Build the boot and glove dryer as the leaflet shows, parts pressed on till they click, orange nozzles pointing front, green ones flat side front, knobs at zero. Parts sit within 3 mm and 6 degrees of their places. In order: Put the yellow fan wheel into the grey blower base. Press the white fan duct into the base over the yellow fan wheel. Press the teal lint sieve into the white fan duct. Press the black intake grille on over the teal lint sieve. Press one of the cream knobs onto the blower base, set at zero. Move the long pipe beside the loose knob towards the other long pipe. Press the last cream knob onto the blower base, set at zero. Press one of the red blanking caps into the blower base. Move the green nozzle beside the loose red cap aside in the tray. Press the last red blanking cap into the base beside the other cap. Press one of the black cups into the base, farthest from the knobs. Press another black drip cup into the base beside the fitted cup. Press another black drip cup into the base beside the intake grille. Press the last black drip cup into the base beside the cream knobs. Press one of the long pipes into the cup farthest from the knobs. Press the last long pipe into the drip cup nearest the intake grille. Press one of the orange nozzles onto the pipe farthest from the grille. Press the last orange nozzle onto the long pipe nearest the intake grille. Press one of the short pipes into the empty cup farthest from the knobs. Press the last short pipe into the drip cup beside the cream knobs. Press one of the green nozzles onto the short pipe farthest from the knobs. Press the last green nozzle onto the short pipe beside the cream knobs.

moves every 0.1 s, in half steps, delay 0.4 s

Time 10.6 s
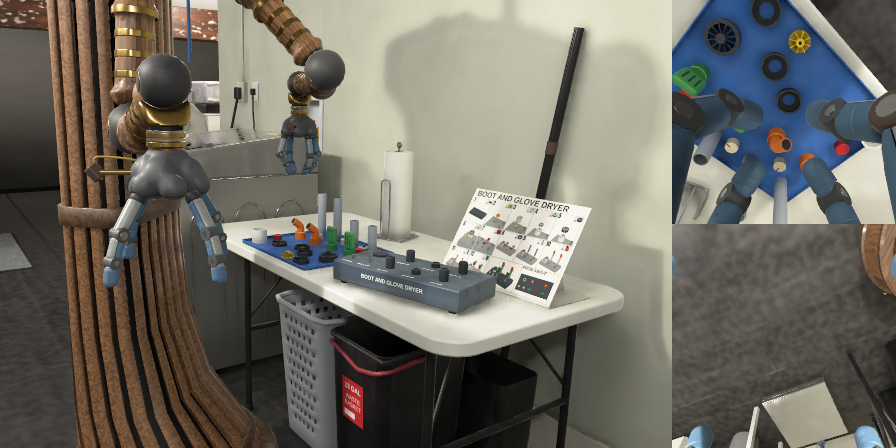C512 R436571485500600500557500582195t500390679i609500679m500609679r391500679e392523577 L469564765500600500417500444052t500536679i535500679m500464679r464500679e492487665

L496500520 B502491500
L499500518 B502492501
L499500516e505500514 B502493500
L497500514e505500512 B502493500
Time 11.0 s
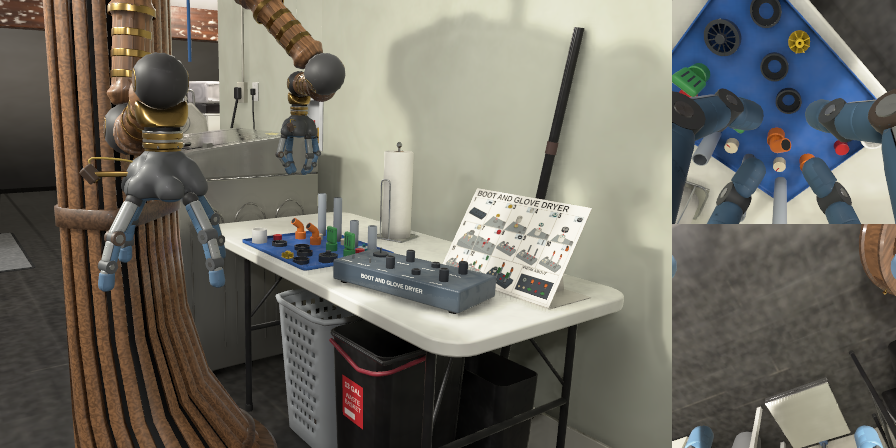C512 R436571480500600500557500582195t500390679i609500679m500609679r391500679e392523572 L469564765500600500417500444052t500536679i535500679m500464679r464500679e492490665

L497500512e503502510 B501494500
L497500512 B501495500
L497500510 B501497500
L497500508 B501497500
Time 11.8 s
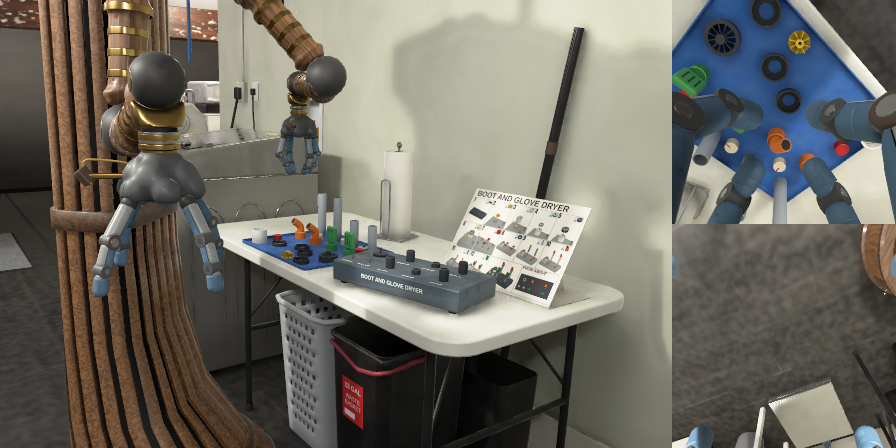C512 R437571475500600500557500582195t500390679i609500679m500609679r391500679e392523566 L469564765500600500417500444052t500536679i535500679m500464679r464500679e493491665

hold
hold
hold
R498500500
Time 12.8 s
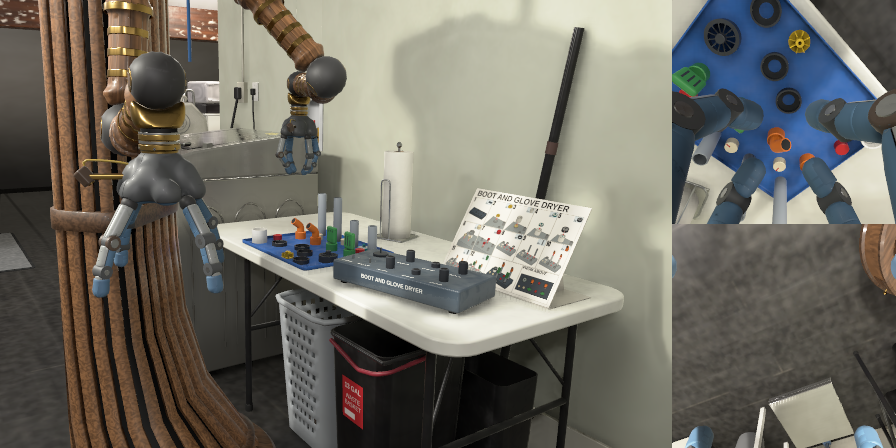C512 R437571474500600500557500582195t500390679i609500679m500609679r391500679e392523566 L469564765500600500417500444052t500536679i535500679m500464679r464500679e493492664

R496528502e502530500 Le506524500
R498532500e502534498 Le508526503
R500534500e504536498 Le508530503
R498536502e504538500 Le508532505
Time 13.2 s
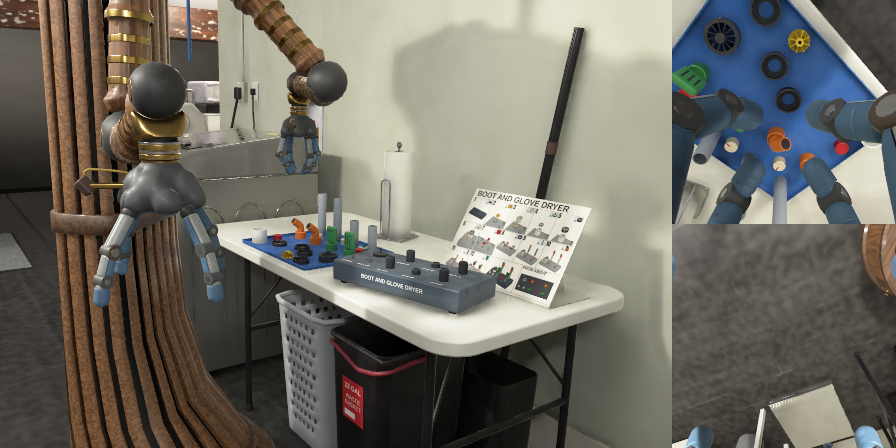C512 R437575474500600500557500582195t500390679i609500679m500609679r391500679e392527566 L469564765500600500417500444052t500536679i535500679m500464679r464500679e493495665

R496538502e502540500 Le508534505
R498540502e502542500 Le507536507
R500540500e502542498 Le507536507
R498542500e502540498 Le509534509
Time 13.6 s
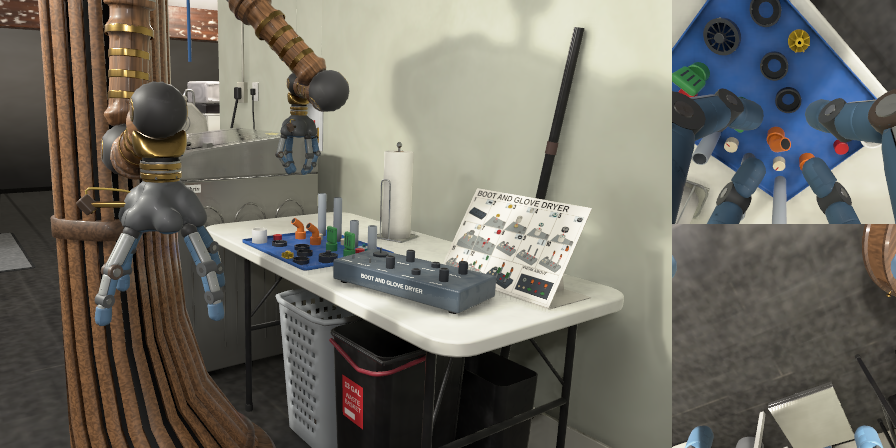C512 R437582474500600500557500582195t500390679i609500679m500609679r391500679e392535566 L469564765500600500417500444052t500536679i535500679m500464679r464500679e495501665

R498544502e500540500 Le509534509
R498544502e500540500 Le507536509
R500542502e502540500 Le507536509
R498540500e502540500 Le509534511
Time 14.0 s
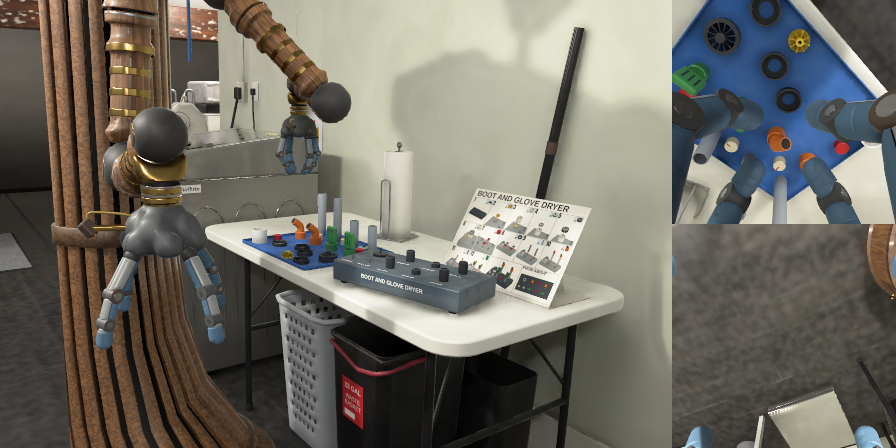C512 R437591474500600500557500582195t500390679i609500679m500609679r391500679e392544566 L469564765500600500417500444052t500536679i535500679m500464679r464500679e496509667

R498540500e502540498 Le509534513
R498538502e502540498 Le509534513
R498536502e502540500 Le509534513
R498534500e504540498 Le509534513
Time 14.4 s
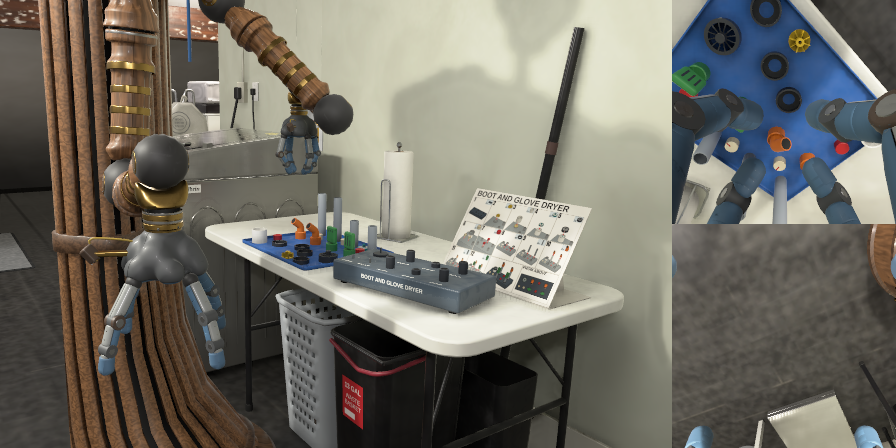C512 R437601474500600500557500582195t500390679i609500679m500609679r391500679e392553566 L469564765500600500417500444052t500536679i535500679m500464679r464500679e498517669

R498530500e506540498 Le511532513
R498526500e504534498 Le509526513
R498522502e502526498 Le507522511
R500520502e502520500 Le505516506
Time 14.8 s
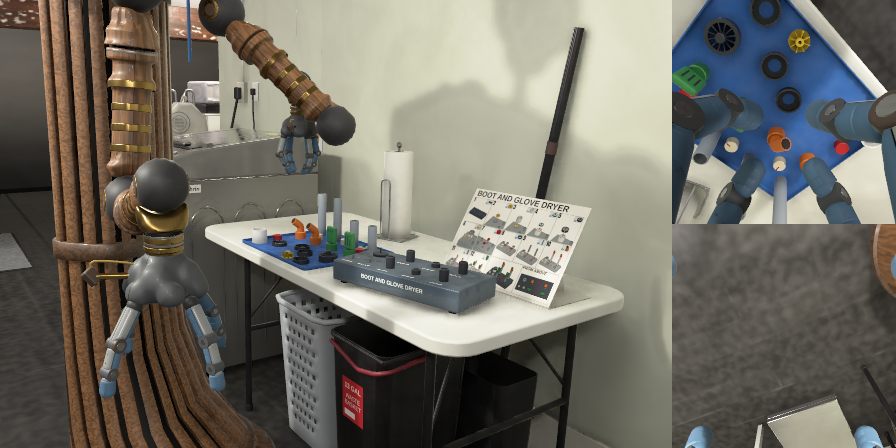C512 R437610474500600500557500582195t500390679i609500679m500609679r391500679e392561566 L469564765500600500417500444052t500536679i535500679m500464679r464500679e500524671

R498516500e502516500 L498502500e504512504
R498512500e502512498 Le504508502
Re502508500
R498502502
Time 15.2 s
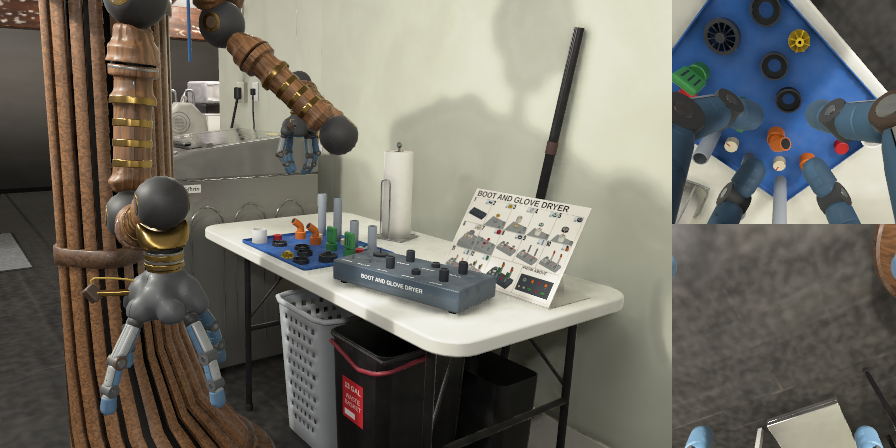C512 R437616474500600500557500582195t500390679i609500679m500609679r391500679e392569566 L469564765500600500417500444052t500536679i535500679m500464679r464500679e502531674

hold
hold
L496512500500504500500e503496492
R498500500 L494524500500508502500e507490487
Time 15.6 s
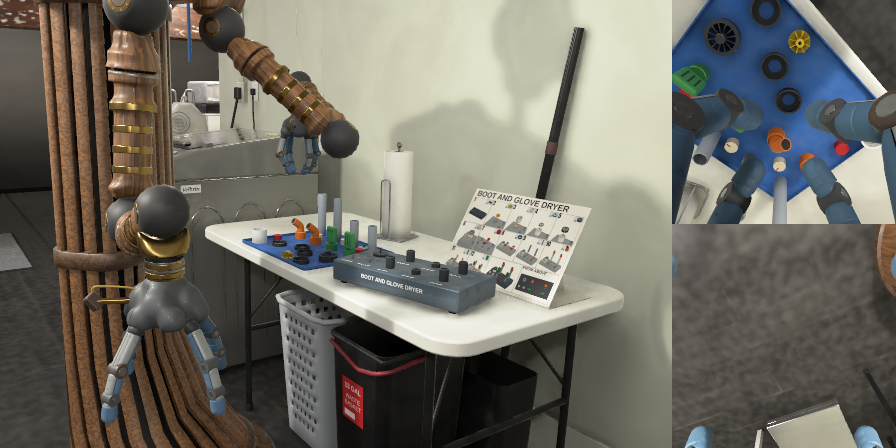C512 R437619474500600500557500582195t500390679i609500679m500609679r391500679e392572566 L469564765500600500417500444052t500536679i535500679m500464679r464500679e503533676

L492540497498514502500e514478481
L491558493498522502500e522466476
L487574491498528504500e528458474
L485584491498532504500e524462480
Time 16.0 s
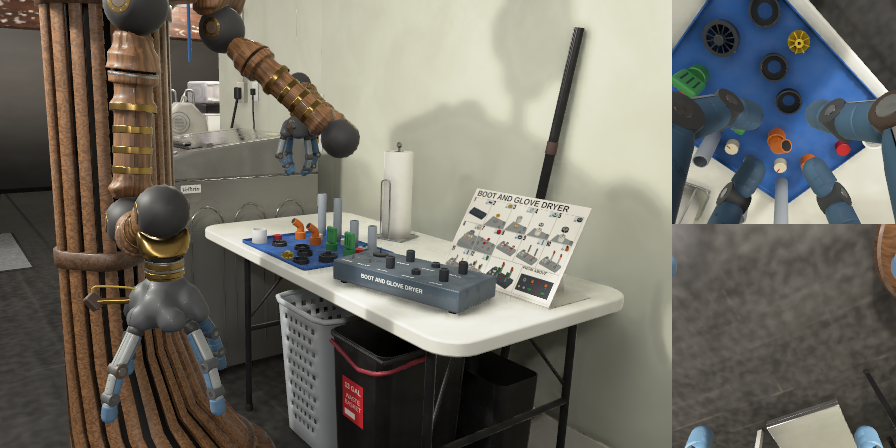C512 R437619475500600500557500582195t500390679i609500679m500609679r391500679e392572566 L469566765500600500416500446052t500536679i535500679m500464679r464500679e503532675

L487590491496534504500e500494478
L485592489496534506500e470530474
L483592489498534506500e456546470
L485592491496534504500e456546474
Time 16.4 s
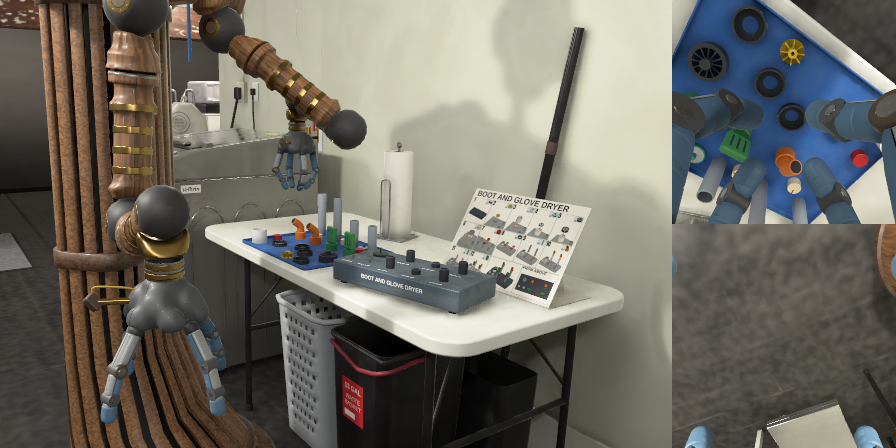C512 R437619474500600500557500582195t500390679i609500679m500609679r391500679e392572566 L466580763498600498408497462052t500536679i535500679m500464679r464500679e508526671

L485590491496534502500e455544480
L485588491496532502500e455540482
L487578491496528502500e461534485
L489564493496524502500e467526489
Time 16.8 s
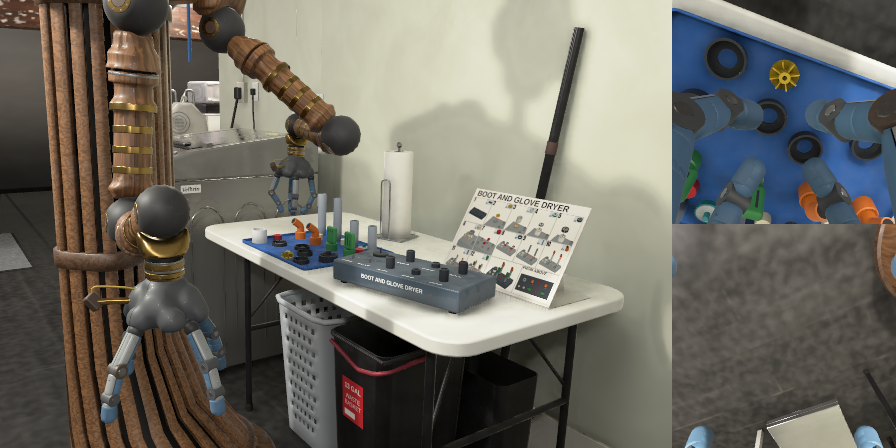C512 R437619474500600500557500582195t500390679i609500679m500609679r391500679e392572566 L463601761494600495401493487052t500536679i535500679m500464679r464500679e503530667

L490546495498518500500e477518492
L494528498498510500500
L496512500500504500500
hold
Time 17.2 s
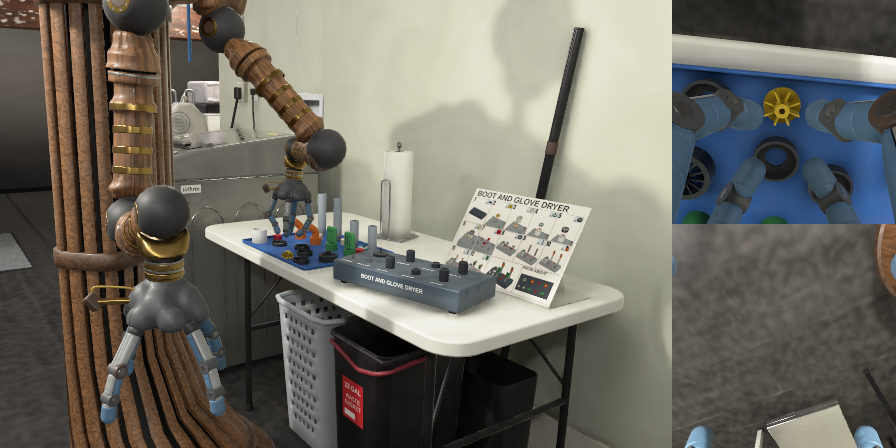C512 R437619474500600500557500582195t500390679i609500679m500609679r391500679e392572566 L460619759491599493401491511052t500536679i535500679m500464679r464500679e494539664

hold
L500500500
hold
hold
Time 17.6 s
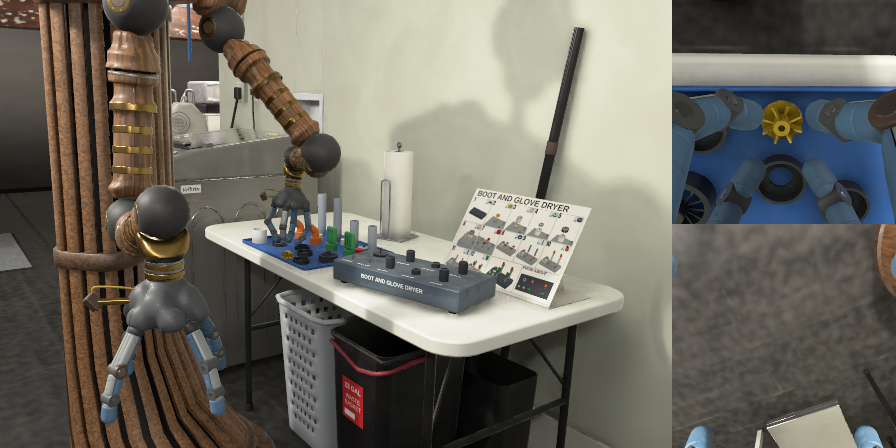C512 R437619474500600500557500582195t500390679i609500679m500609679r391500679e392572566 L459625758490599493402491518052t500536679i535500679m500464679r464500679e490542663

hold
L500500500
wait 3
L500516500
L500532500
L500540502
L498540502
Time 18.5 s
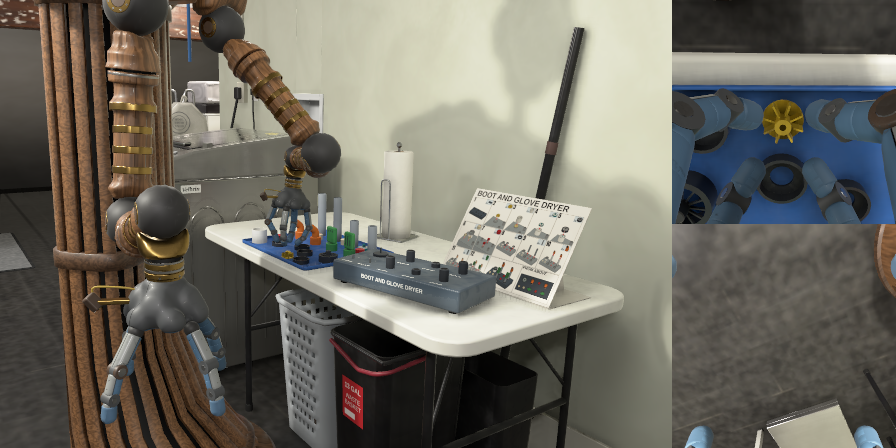C512 R437619474500600500557500582195t500390679i609500679m500609679r391500679e392572566 L460625758490599493402491518052t500536679i535500679m500464679r464500679e490542663

L498532502
L498522500
L498510500
hold
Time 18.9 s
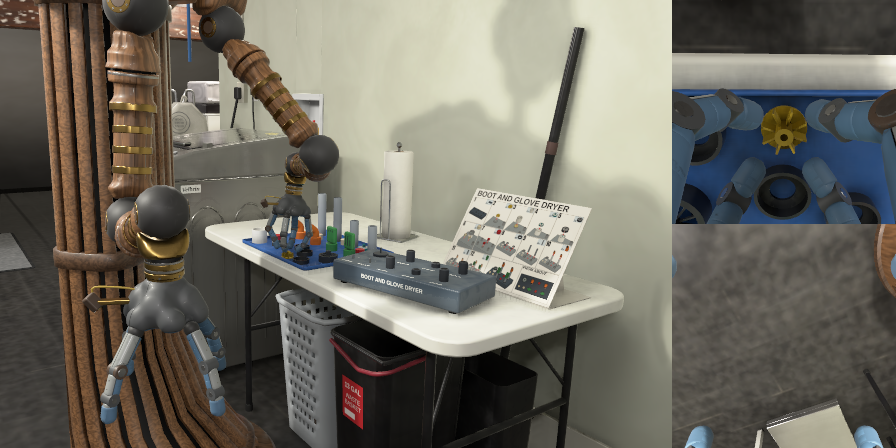C512 R437619474500600500557500582195t500390679i609500679m500609679r391500679e392572566 L460632758490599493402491518052t500536679i535500679m500464679r464500679e489543663

Lt500498501i497500500m500503500r503500500
Lt500493501i491500500m500509500r509500500
Lt500489500i487500500m500512500r512500500
Lt500496499i498500499m500503499r503500499
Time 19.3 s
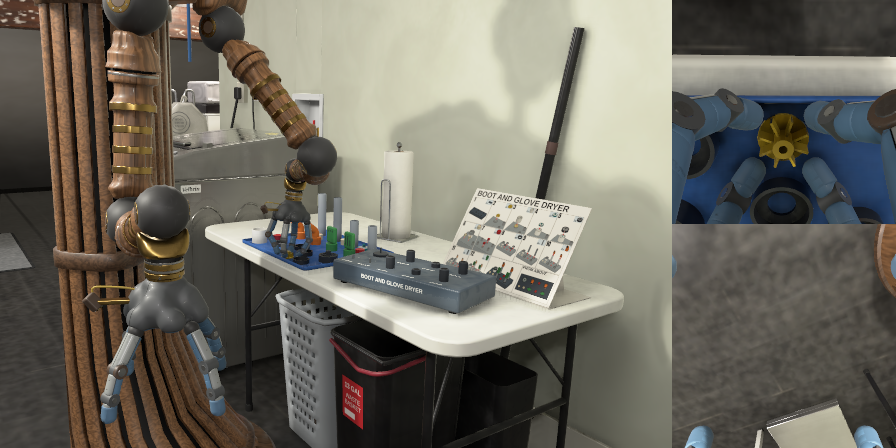C512 R437619474500600500557500582195t500390679i609500679m500609679r391500679e392572566 L460636758490599493402491518051t500535678i535500679m500464679r464500679e487544664

Lt500488495i483500492m500517492r517500492
Lt500479488i470500482m500530482r530500482
Lt500473484i462500475m500537476r537500476
Li466500477m500533478
Lt500478487
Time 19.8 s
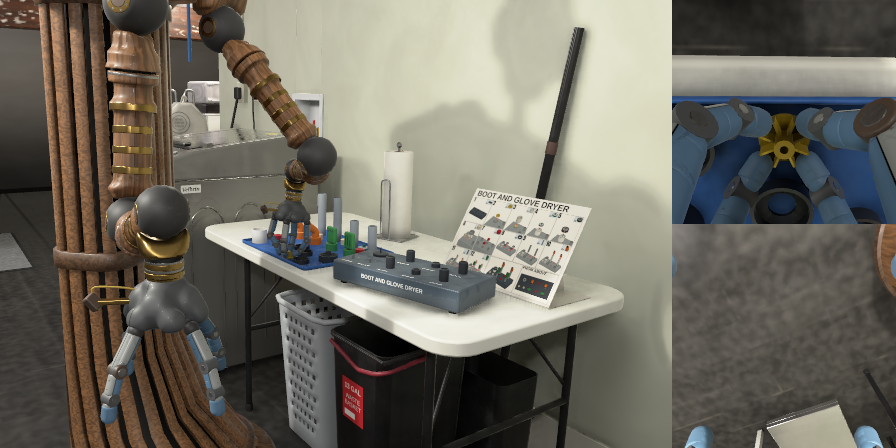C512 R437619474500600500557500582195t500390679i609500679m500609679r391500679e392572566 L460636758490599493402491518033t500526679i526500679m500473679r473500679e487544664

Lr532500479
Li468500478
hold
L500488500
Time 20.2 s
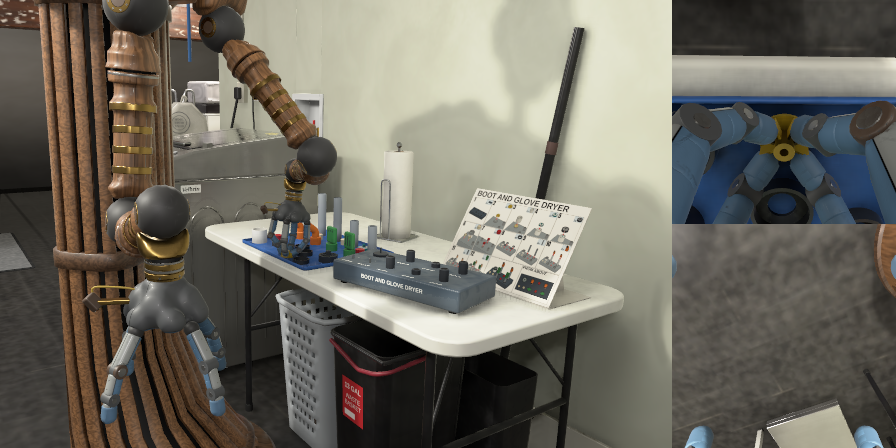C512 R437619474500600500557500582195t500390679i609500679m500609679r391500679e392572566 L460636758490599493402491518020t500520676i520500676m500480675r480500676e487544664

L504474496
L517460489e519480485
L530452480e524470476
L551456466e523462460
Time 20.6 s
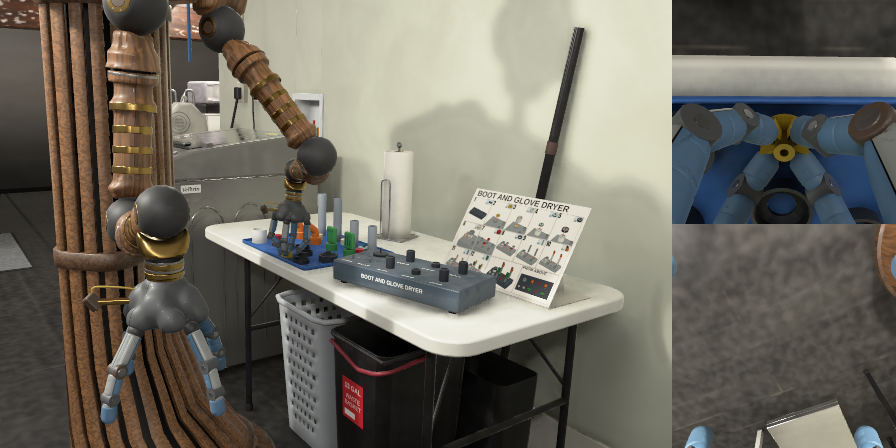C512 R437619474500600500557500582195t500390679i609500679m500609679r391500679e392572566 L460636758490599493402491518019t500519676i520500676m500480675r480500676e487544664

L570466453e522456446
L581472446e521452441
L583474444e517450441
L583474446500500498500e512450445
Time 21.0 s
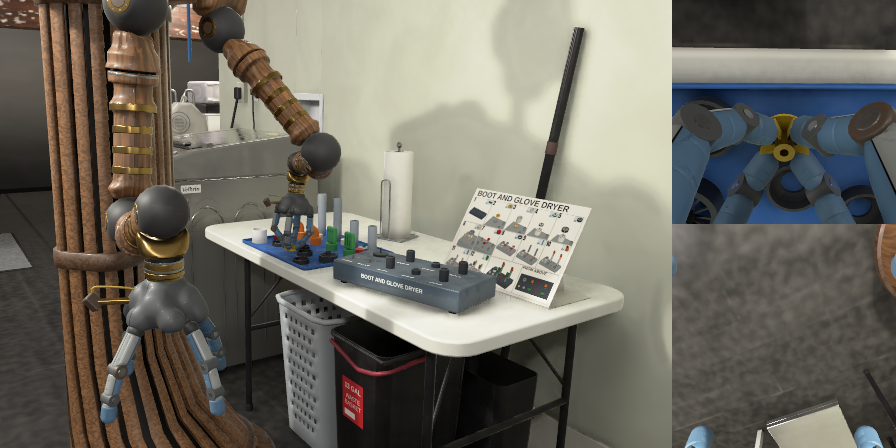C512 R437619474500600500557500582195t500390679i609500679m500609679r391500679e392572566 L464628755490599493402492518019t500519676i520500676m500480676r480500676e491540660

L583476446e510450447
L583476444e508452450
L583474444e506452452
L583474444e506454456
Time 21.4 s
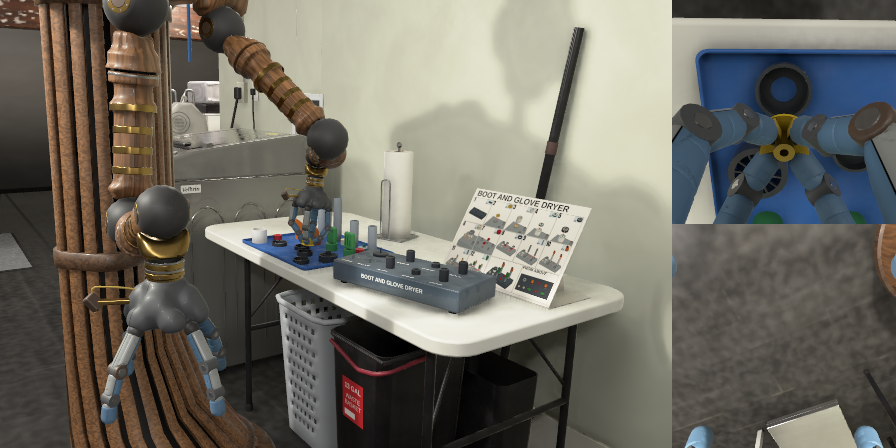C512 R437619474500600500557500582195t500390679i609500679m500609679r391500679e392572566 L481621744490599494402491518019t500519676i520500676m500480676r480500676e495530647

L583474446e503456460
L581476446e503458464
L583476446500500498500e503458468
L583478446e502462472
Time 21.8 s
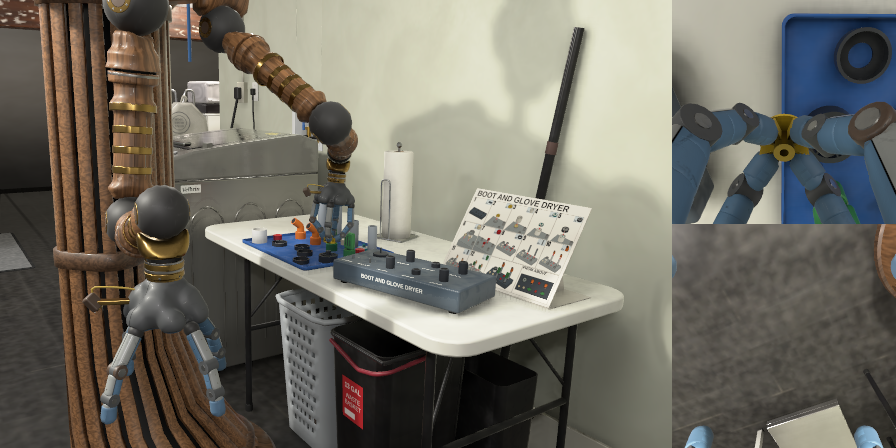C512 R437619474500600500557500582195t500390679i609500679m500609679r391500679e392572566 L499615731491599494402492518019t500519676i520500676m500480676r480500676e497519636

L580480448e502466476
L570494453e501476484
L559504461e501486492
L540514475500500498500e498498498
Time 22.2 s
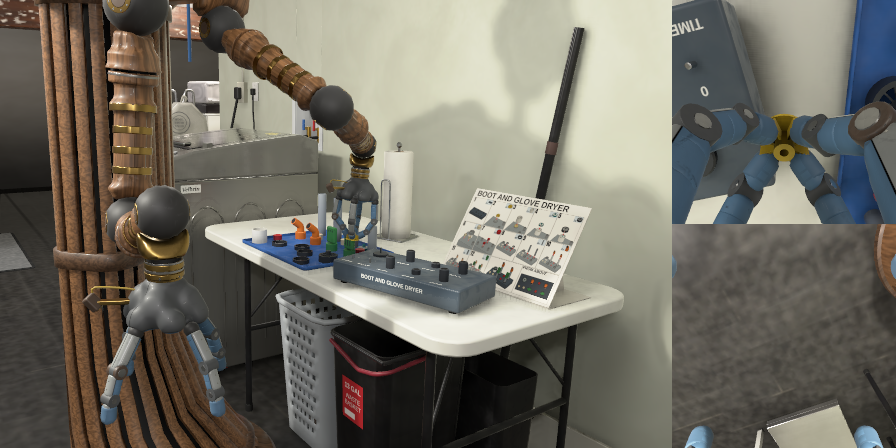C512 R437619474500600500557500582195t500390679i609500679m500609679r391500679e392572566 L518610719491599494402492518019t500519676i520500676m500480676r480500676e497510628

L521516488e500502502
L506510496
hold
L498500502
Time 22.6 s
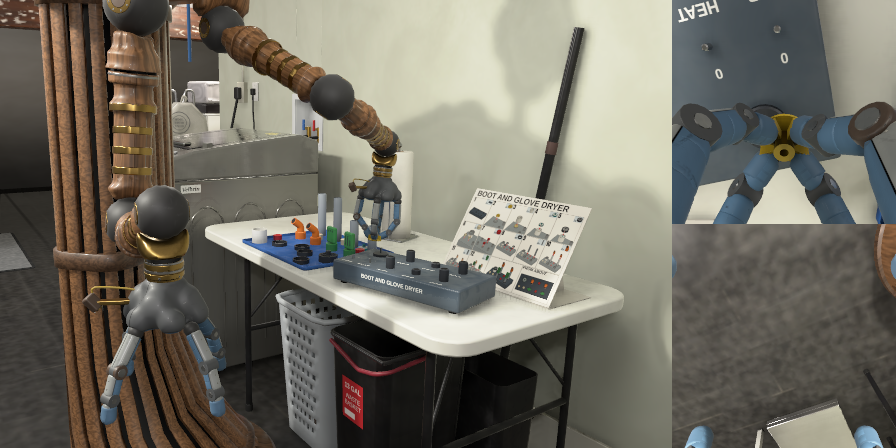C512 R437619474500600500557500582195t500390679i609500679m500609679r391500679e392572566 L534608708491599494402492518019t500519676i520500676m500480676r480500676e497504624

hold
hold
hold
hold
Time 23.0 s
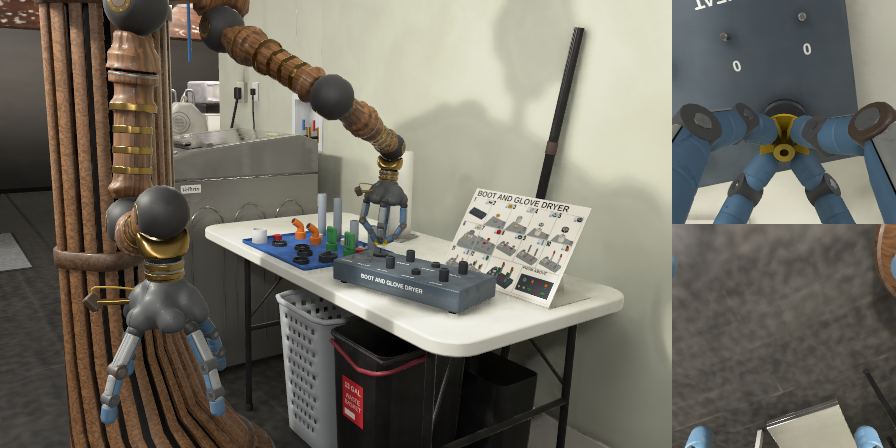C512 R437619474500600500557500582195t500390679i609500679m500609679r391500679e392572566 L537610706492599495402493518019t500519676i520500676m500480675r480500676e497504624

L498498504
hold
L500500504
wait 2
L496504502505500492500
L496512502509500485500
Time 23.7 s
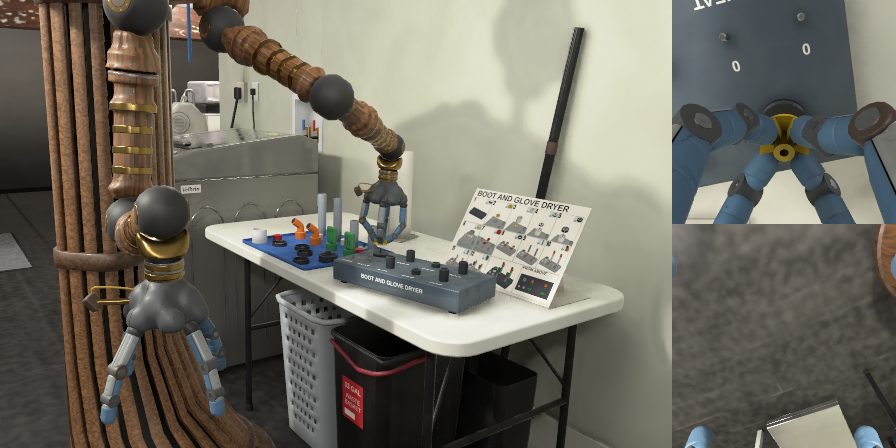C512 R437619474500600500557500582195t500390679i609500679m500609679r391500679e392572566 L537610707492600494402493518019t500519676i520500676m500480675r480500676e497504624

L496516502507500489500
L498520502
L500528502
L498532502
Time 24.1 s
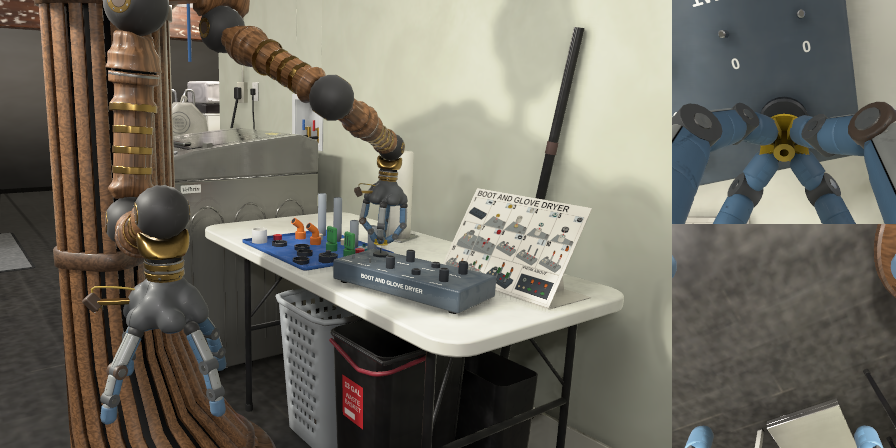C512 R437619474500600500557500582195t500390679i609500679m500609679r391500679e392572566 L537611707494600496402495518019t500519676i520500676m500480675r480500676e496505623

L498520502
hold
hold
Lt500482488i471500481m500528481r529500481
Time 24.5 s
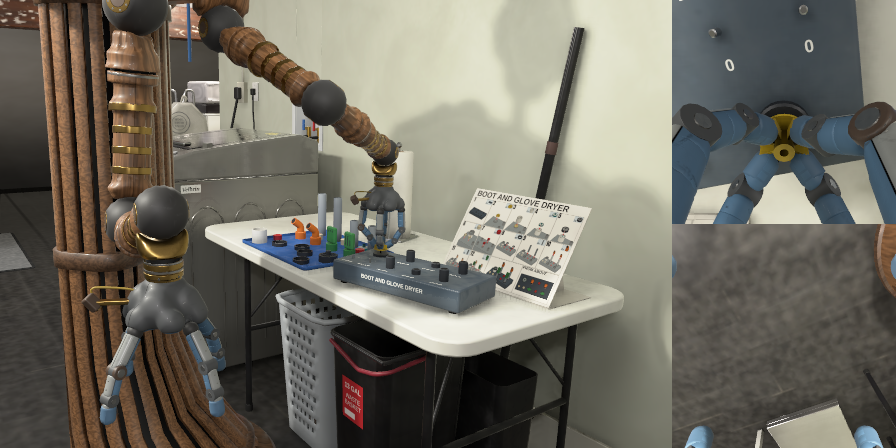C512 R437619474500600500557500582195t500390679i609500679m500609679r391500679e392572566 L537616707499600499402499517019t500519676i520500676m500480676r480500676e493508622

Lt500494495i487500492m500513492r513500492
Lt500508501i506500501m500494501r494500501
Lt500513503i513500503m500487503r488500503
Lt500514504i514499504m500485504r486499504
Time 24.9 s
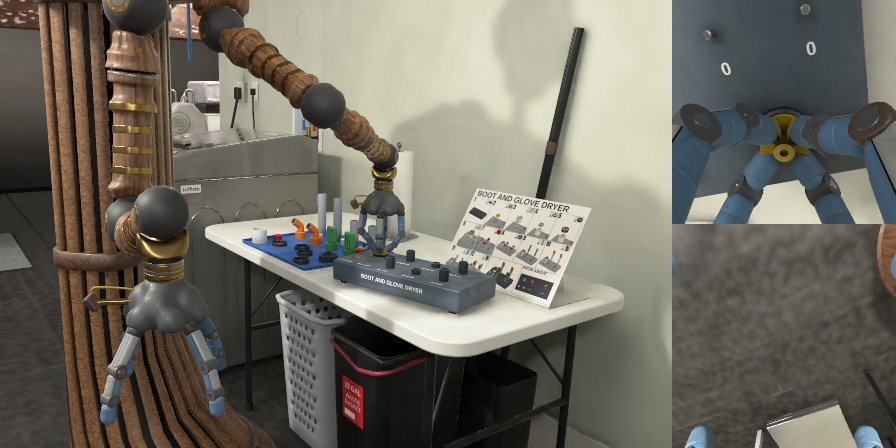C512 R437619474500600500557500582195t500390679i609500679m500609679r391500679e392572566 L537618707499600499402499518020t500519676i520500676m500480675r480500676e492510622

Lt500512504i515500505m500484505r485499505
Lt500503501i506500502m500493503r485500505
Lt500499499i500501500m500500501r495500501
Lt500497499i498500499m500503499r502500499
Lr504500499
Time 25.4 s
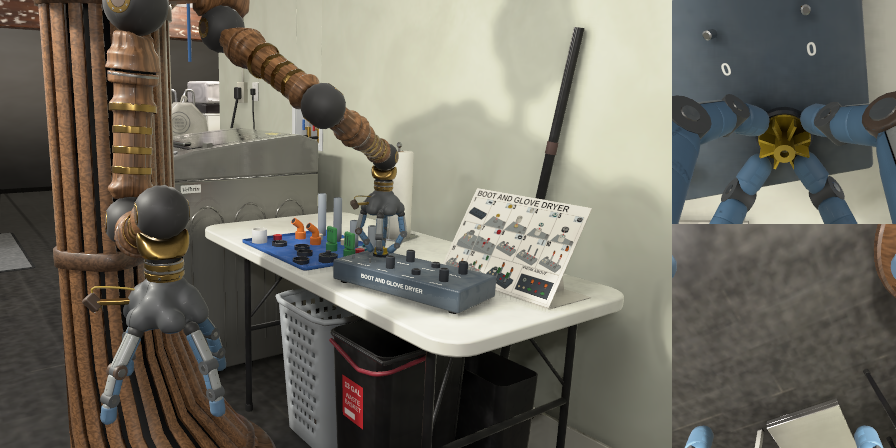C512 R437619474500600500557500582195t500390679i609500679m500609679r391500679e392572566 L537618707499600499402499518045t500533679i532500679m500469678r473500677e492510622

hold
Li499500500
hold
L498492504
L498480504
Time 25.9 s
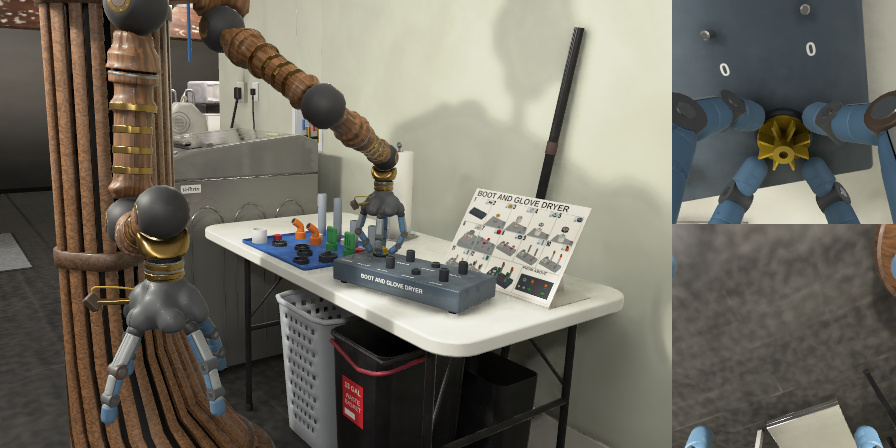C512 R437619474500600500557500582195t500390679i609500679m500609679r391500679e392572566 L537618707499600499402499517046t500533679i534500679m500467679r465500679e492510622

L496466506e507480493
L489452509e509474491
L474452524t500506500i506500500m500495500r495500500e506484496
L456468543t500511500i511500500m500489500r489500500e507500509
L439486561500500500500r490500500e510516523
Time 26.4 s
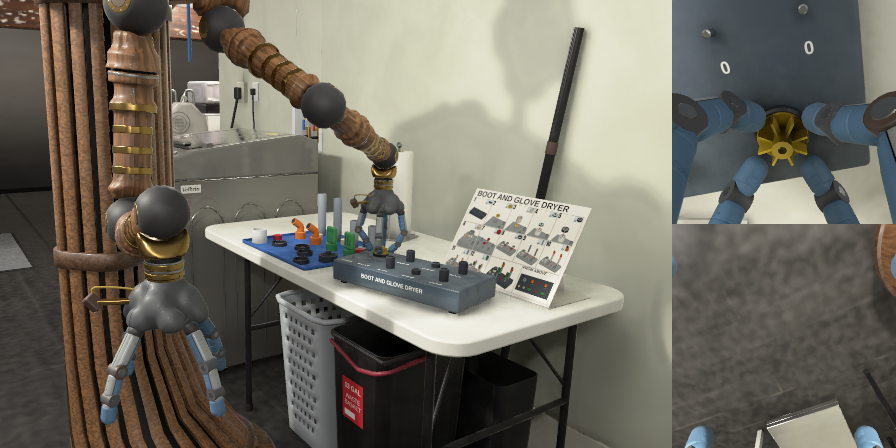C512 R437619474500600500557500582195t500390679i609500679m500609679r391500679e392572566 L537616707499600499402499517046t500533679i533500679m500467679r467500679e492509622

L428498572e513528533
L424504576e513534539
L422508576e512538545
L424510576e512540549
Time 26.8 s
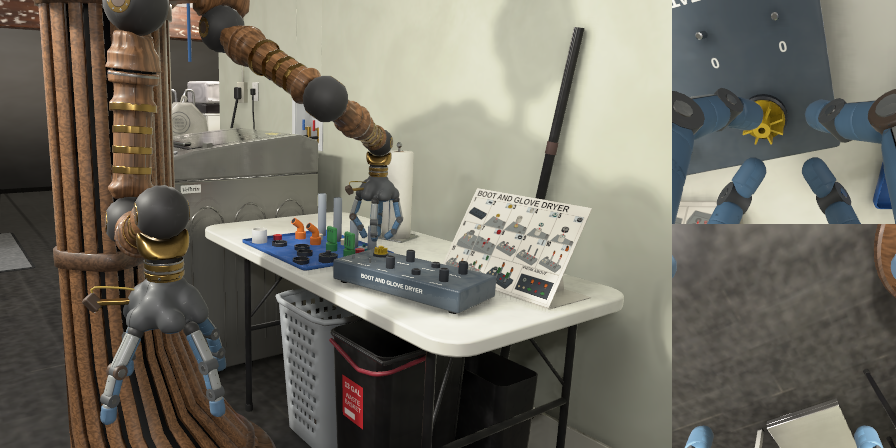C512 R437619474500600500557500582195t500390679i609500679m500609679r391500679e392571566 L531607712499600499402499517056t500538679i538500679m500463679r462500679e494506621

L422510576500500500500e510542555
L422510576e507544559
L422508576e507544563
L422510576e507544567
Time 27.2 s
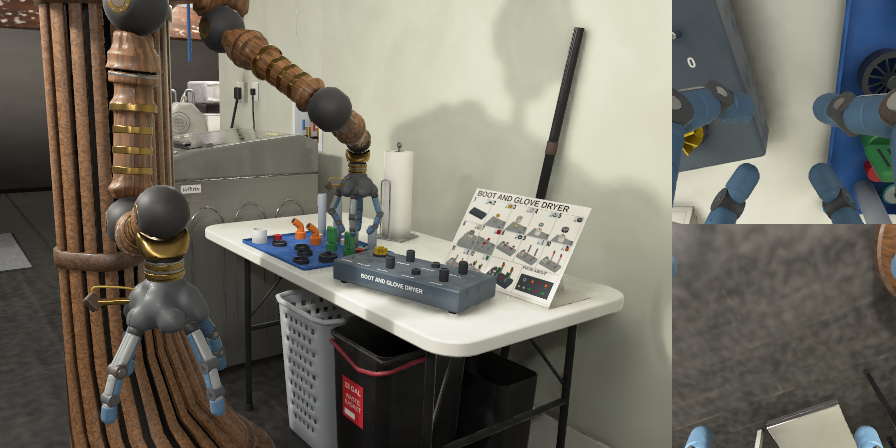C512 R437619474500600500557500582195t500390679i609500679m500609679r391500679e392572566 L515608728500600499402500518067t500543679i544500679m500456679r456500679e496513630

L422510576e502544570
L422508576e496546574
L422508576e494546576
L422510576e490546579
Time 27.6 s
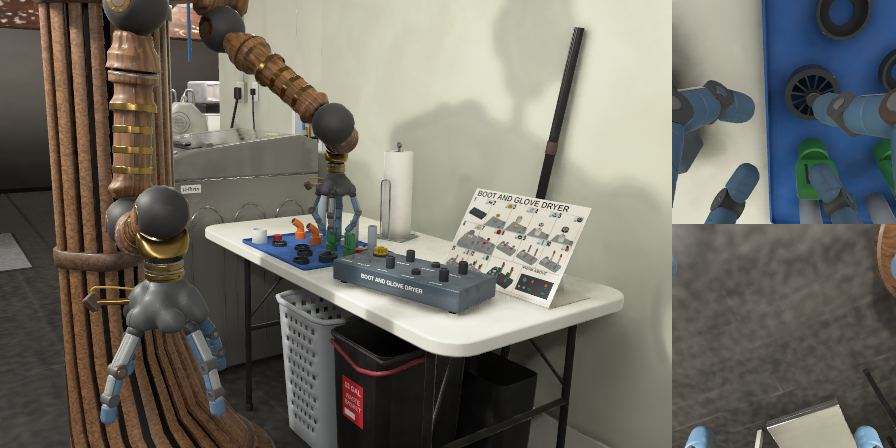C512 R437619474500600500557500582195t500390679i609500679m500609679r391500679e392572566 L498610744500600499402500518068t500543679i544500679m500456679r456500679e498523643

L422510576e485544581
L422508574e481540581
L422508574e475540582
L422508574502500498500e471538582
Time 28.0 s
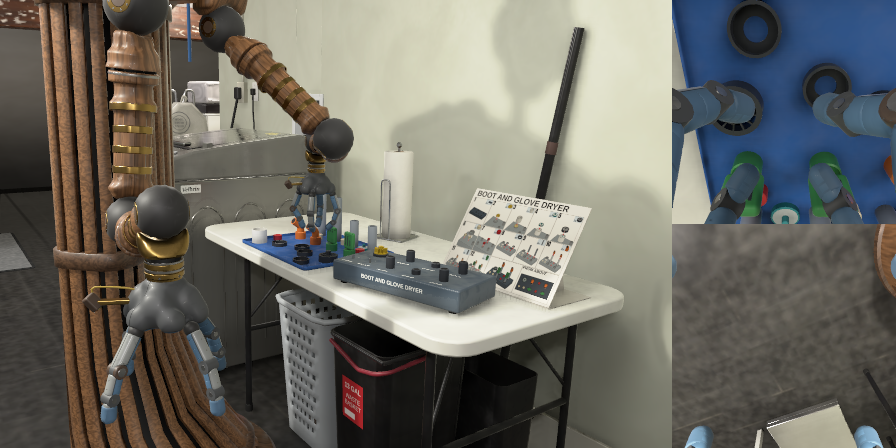C512 R437619474500600500557500582195t500390679i609500679m500609679r391500679e392572566 L482612761499600499402500518068t500543679i544500679m500456679r456500679e498533660

L422508574e467534584
L422508576e465532583
L422508574e461528583
L422508574e459524581
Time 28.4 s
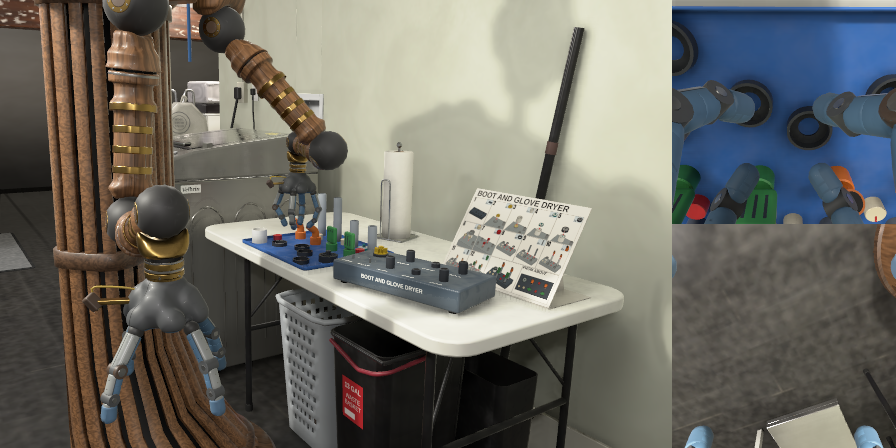C512 R437619474500600500557500582195t500390679i609500679m500609679r391500679e392572566 L465614777499600499402500518068t500543679i544500679m500456679r456500679e494542679

L422508574e457518581
L428508568e460512575
L437508559e467508564
L452506546e476504548
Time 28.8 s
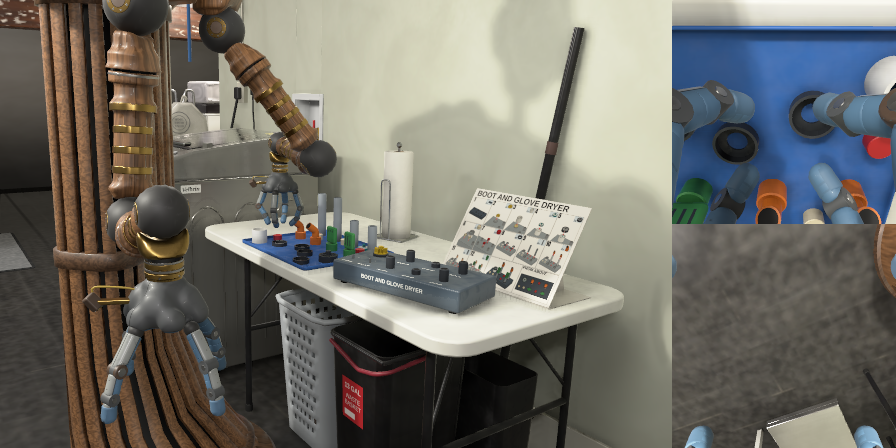C512 R437619475500600500557500582195t500390679i609500679m500609679r391500679e393572566 L448616794500600499402500518068t500543679i544500679m500456679r456500679e486550699

L467504531e483500531
L482500519
hold
hold
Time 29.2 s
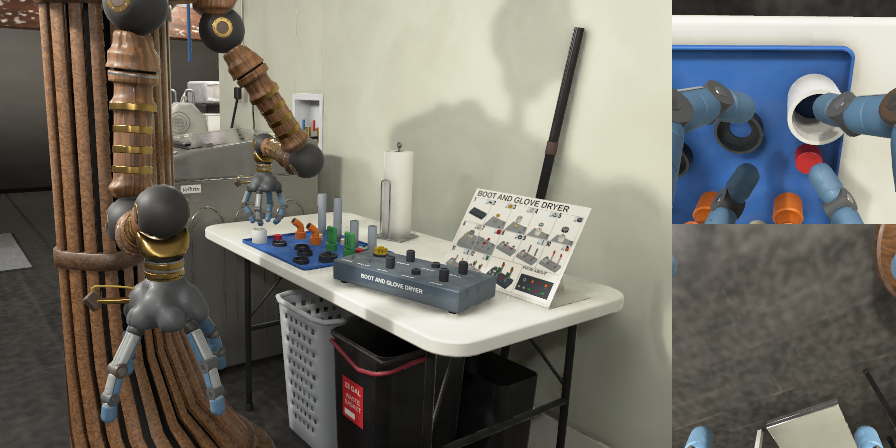C512 R437619475500600500557500582195t500390679i609500679m500609679r391500679e393572566 L432618809500600498402500518068t500543679i544500679m500456679r456500679e477552717

L498500500
L498500500
L500508500
L502522498502500500500
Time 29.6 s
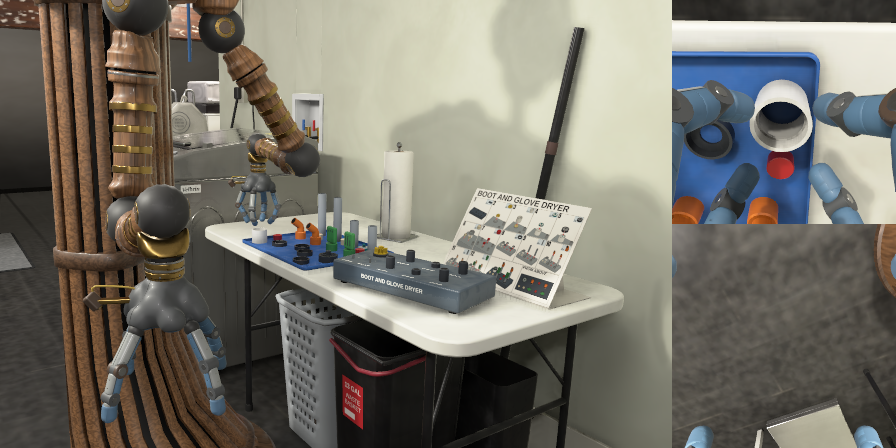C512 R437619475500600500557500582195t500390679i609500679m500609679r391500679e393572566 L428619813500600499402500518068t500543679i544500679m500456679r456500679e474552722

L502534498
L500538498
L498536498e496504498
L498526500e500502500
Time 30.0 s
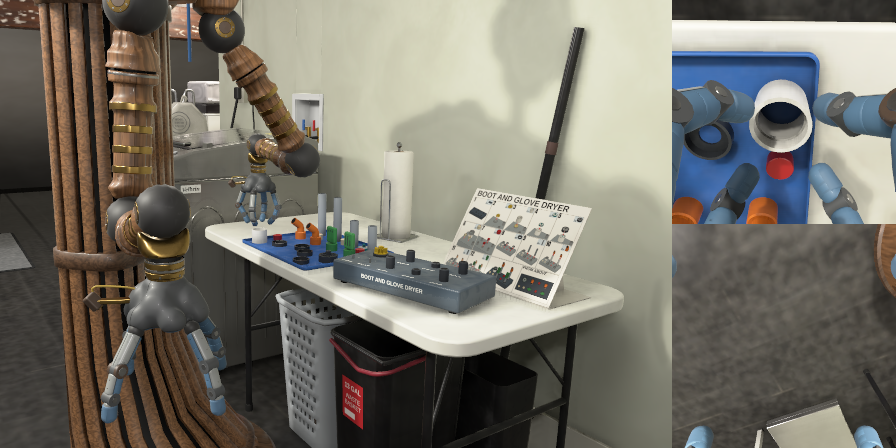C512 R437619475500600500557500582195t500390679i609500679m500609679r391500679e393572566 L428620813500600499402500518068t500543679i544500679m500456679r456500679e474553721

L498516500e498502500
hold
hold
hold
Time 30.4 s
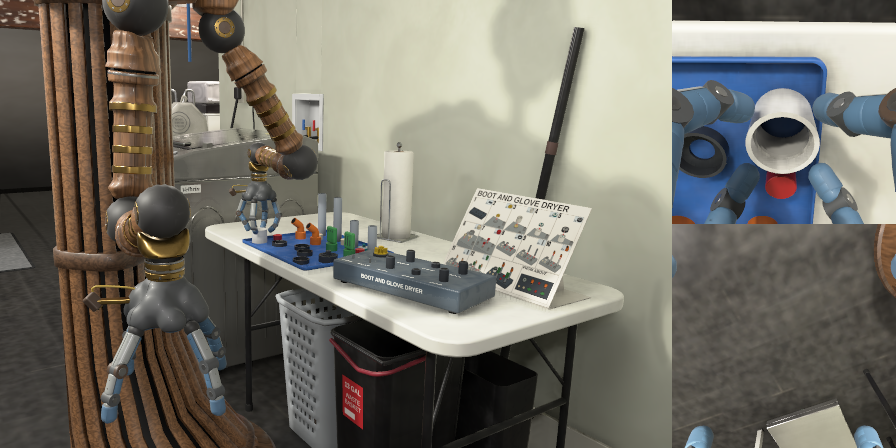C512 R437619475500600500557500582195t500390679i609500679m500609679r391500679e393572566 L428628813500600500402500518068t500543679i544500679m500456679r456500679e473554720

Lt500495500i495500500m500505500r506500500
Lm500510500
Lt500495500i495500500m500505500r506500500
Lt500495500i495500500m500505500r506500500
Lt500495500i495500500m500499500
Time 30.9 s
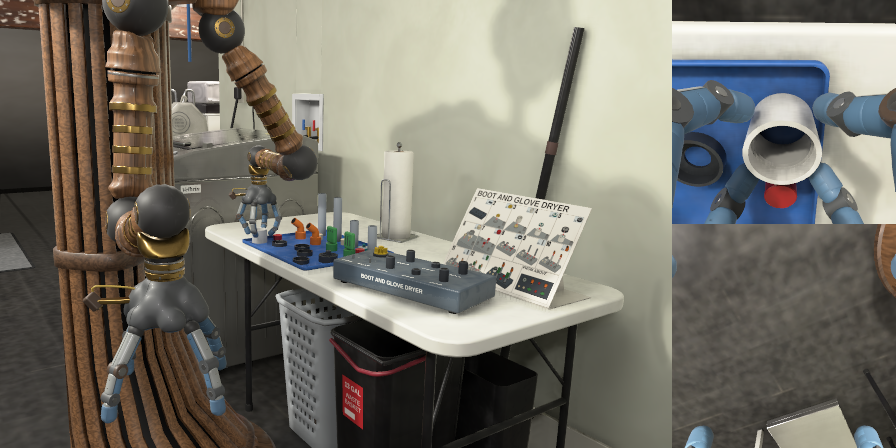C512 R437619475500600500557500582195t500390679i609500679m500609679r391500679e393572566 L428630813500600500402500518068t500543679i544500679m500456679r456500679e472554719

Lt500491496i486500494m500515494r514500494
Lt500482491i473500486m500529486r527500486
Lt500479488i468500482m500534482r532501482
Lt500480490i470500484m500531484r530500484
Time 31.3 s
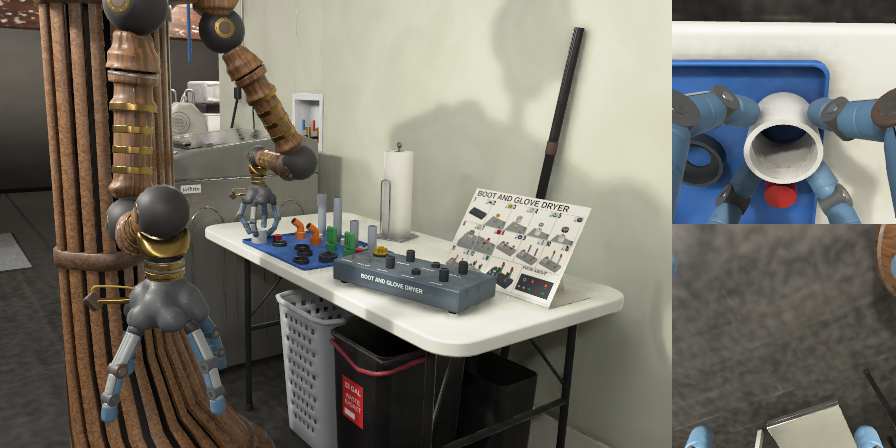C512 R437619475500600500557500582195t500390679i609500679m500609679r391500679e393572566 L428630813500600500402500518055t500537679i538500679m500463679r463500679e472554719

Lt500479489i469500483m501533482r531500482
Lt500477488i466500481m501536480r534500480
Li465500480m501537479r535500480
Lt500476487i464500479m500538478r535500479
